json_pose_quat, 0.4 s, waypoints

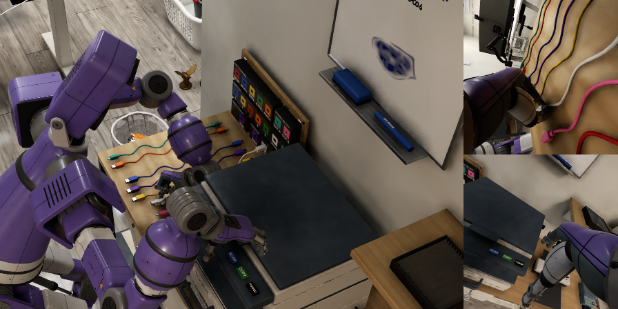R 340 -481 459, 0 0 -100, 100 0 0, 96, tips 15 -12 123, 21 106 124, 4 106 125, -13 107 122. L 360 79 15, -56 -8 -83, 13 -99 0, 1, tips 10 -35 124, 17 -58 125, 6 -44 67, -10 -41 59. Base. Camera -61 -1308 1675, 30 64 -71, 92 -38 4
{"right": {"position": [0.340, -0.481, 0.459], "rotation": [0.001, -0.707, -0.707, 0.000], "gripper": 0.096, "thumb": [0.015, -0.012, 0.123], "index": [0.021, 0.106, 0.124], "middle": [0.004, 0.106, 0.125], "ring": [-0.013, 0.107, 0.122]}, "left": {"position": [0.360, 0.079, 0.015], "rotation": [0.020, 0.954, 0.064, -0.292], "gripper": 0.001, "thumb": [0.010, -0.035, 0.124], "index": [0.017, -0.058, 0.125], "middle": [0.006, -0.044, 0.067], "ring": [-0.010, -0.041, 0.059]}, "base": [0.000, 0.000, 0.000]}

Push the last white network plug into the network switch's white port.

{"right": {"position": [0.341, -0.481, 0.459]}, "left": {"position": [0.380, 0.084, 0.055], "rotation": [0.100, 0.940, -0.036, -0.325], "gripper": 0.000, "thumb": [0.017, -0.054, 0.116], "index": [0.019, -0.038, 0.117], "middle": [0.006, -0.044, 0.063], "ring": [-0.010, -0.042, 0.055]}}
